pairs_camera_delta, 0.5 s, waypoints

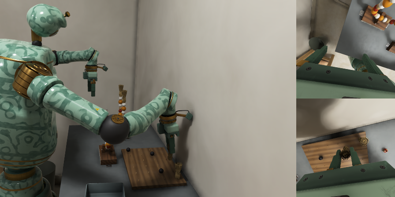R 92 204 1090, 10 95 29, 23 26 -94, 27. L -325 -38 1533, -6 97 25, 36 25 -90, 110. Base. Camera 583, 6 -97 -25

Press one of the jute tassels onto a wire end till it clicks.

R: position x=-133 y=-142 z=+56 rotation rx=+0.2 ry=-0.1 rz=+0.5 grip=-27 | L: position x=+0 y=+0 z=+0 | base forward=+0 left=+0 turn_left=+0.0
